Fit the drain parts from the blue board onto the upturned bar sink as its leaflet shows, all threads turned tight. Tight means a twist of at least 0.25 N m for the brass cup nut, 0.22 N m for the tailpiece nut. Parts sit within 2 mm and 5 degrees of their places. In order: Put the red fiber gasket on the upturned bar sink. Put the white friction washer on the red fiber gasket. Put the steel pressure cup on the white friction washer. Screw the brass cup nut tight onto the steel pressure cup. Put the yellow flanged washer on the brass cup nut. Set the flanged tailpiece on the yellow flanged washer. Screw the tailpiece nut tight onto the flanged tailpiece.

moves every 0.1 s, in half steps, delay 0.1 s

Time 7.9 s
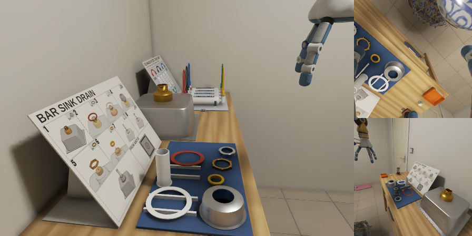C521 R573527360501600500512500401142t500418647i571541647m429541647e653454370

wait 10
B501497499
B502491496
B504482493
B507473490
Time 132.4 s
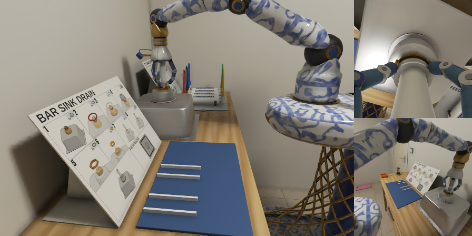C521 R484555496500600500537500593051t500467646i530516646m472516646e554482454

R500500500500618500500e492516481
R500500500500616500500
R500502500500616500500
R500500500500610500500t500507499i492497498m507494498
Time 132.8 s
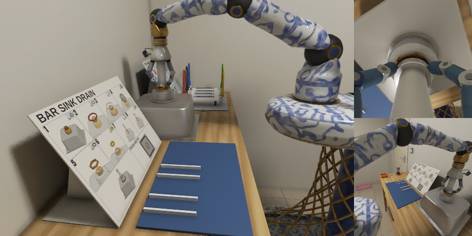C521 R484555496500600500595500531051t500466646i529516646m472516646e552485451

R500500500500566500500t500502499i497499499m503498499
R500498500500512500500t500499500i501500500m500501500
R500498500500452500500i502500500m499501500
R500500500500404500500t500499500i502501500m499501500e504492507
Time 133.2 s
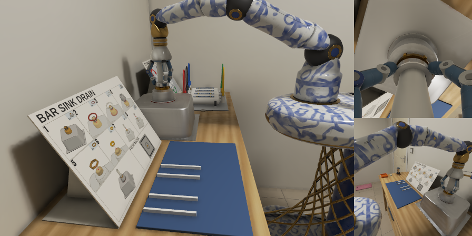C521 R484555496500600500598500482053t500465646i530516646m471517647e551487450

R500500502500384500500t500498500i502501500m498501500
R500500500500382500500t500497500i502501500m498501500
R500498500500382500500
R500498500500382500500t500499500i501501500m498501500
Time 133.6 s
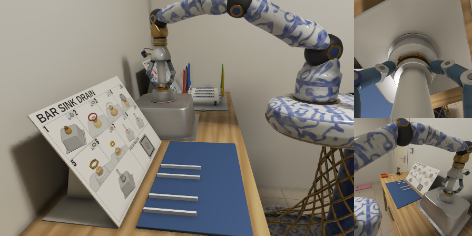C521 R484555496500600500582500557057t500463646i532517647m469518647e552484452

R500498500500382500500
R500500502500382500500i500501500e506492511
R502500500500382500500i500501500m499501500
R500500500500382500500
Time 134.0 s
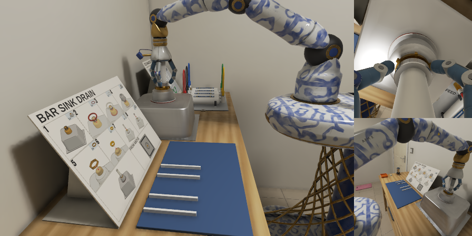C521 R484555496500600500506500600060t500462647i533518647m467519647e554482455

R500498500500382500500
R500498500500382500500
R500498500500382500500
R500500502500382500500
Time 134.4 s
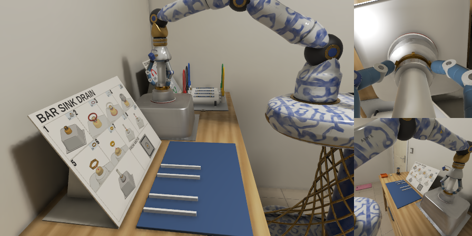C521 R484555496500600500426500567061t500462647i533519647m467519647e556479459

R500500500500382500500
R500500500500382500500
R502498500500382500500e507494513
R500500500500384500500
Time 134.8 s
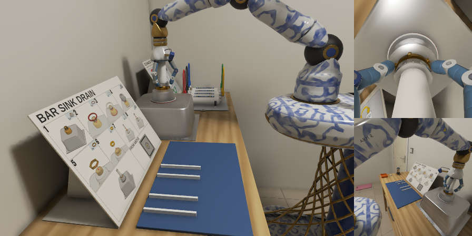C521 R484555496500600500401500485061t500462647i533519647m467519647e557478464

R500500500500382500500
R500500502500382502500
R500498500500382502500
R500498498502382500500t500503500i498499500m503498500
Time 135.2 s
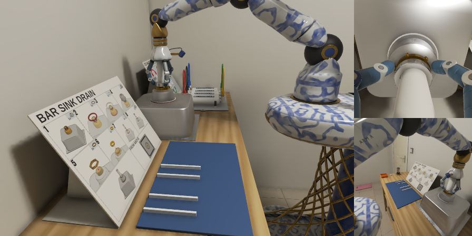C521 R484555496500600500450500414061t500462647i533519647m467519647e559477468

R500500500502382500500t500505500i496498500m505497500
R502500500500392500500
R502498500500432500500t500505500i496498500m505497500
Rt500499500i496497500m501500500
